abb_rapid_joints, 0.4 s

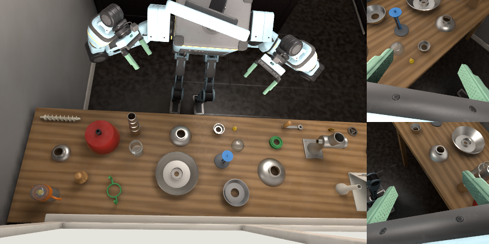R joints 70 63 33 138 -58 105 -7, 306 -306 1107, 47 58 -67, 88 -37 30, 110. L joints 93 62 -11 144 -81 89 21, 378 210 1084, 54 -53 -65, -78 -61 -14, 110. Torso joints 328. Base. Camera 943 -190 2013, -36 7 -93, -2 100 9
T_ROB_R: MoveAbsJ [69.7,63.3,32.7,138.0,-57.6,105.3,-7.0], vmax, fine, tool0;
T_ROB_R: g_MoveTo 110.0;
T_ROB_L: MoveAbsJ [93.4,62.0,-11.0,143.8,-80.8,89.5,20.6], vmax, fine, tool0;
T_ROB_L: g_MoveTo 110.0;
Set_torso [327.7];
Set_base [0.0,0.0,0.0];

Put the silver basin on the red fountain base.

T_ROB_R: MoveAbsJ [65.6,66.5,17.7,139.6,-72.7,91.1,-6.9], vmax, fine, tool0;
T_ROB_R: g_MoveTo 99.2;
Set_base [0.0,-0.1,0.0];
